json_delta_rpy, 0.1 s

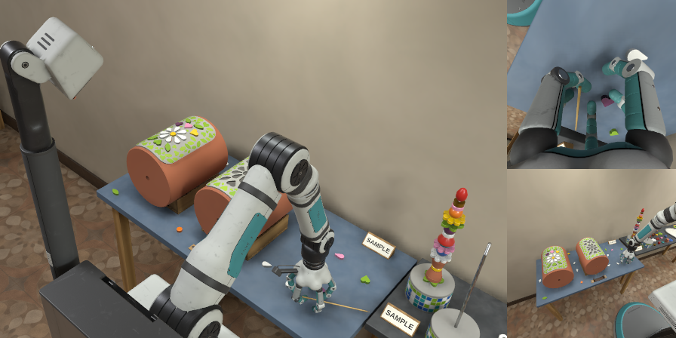R 549 17 20, 5 2 -100, 99 -16 4, 47, tips 0 -14 134, 38 -13 147, 23 33 146, -23 33 146, -38 -12 146. Base. Camera -403 -521 1298, 62 50 -61, 65 -76 4

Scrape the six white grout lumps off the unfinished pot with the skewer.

{"arm": {"grip": 0.36, "thumb": {"thumb_x": 0.0, "thumb_y": -5.0, "thumb_z": 1.2}}}
